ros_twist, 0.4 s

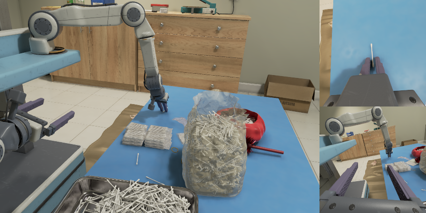R 527 -149 265, -7 99 -7, 95 5 -30, 80. L 673 509 15, 7 61 -79, 99 -11 0, 14. Camera 948 -687 543, -22 90 -39, 97 26 4

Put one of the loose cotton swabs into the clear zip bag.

right_twist: {linear: {x: 0.000, y: 0.000, z: 0.000}, angular: {x: 0.00, y: 0.00, z: 0.00}}
right_gripper: {position: 0.080}
left_twist: {linear: {x: -0.001, y: 0.001, z: -0.005}, angular: {x: 0.00, y: 0.00, z: 0.00}}
left_gripper: {position: 0.008}
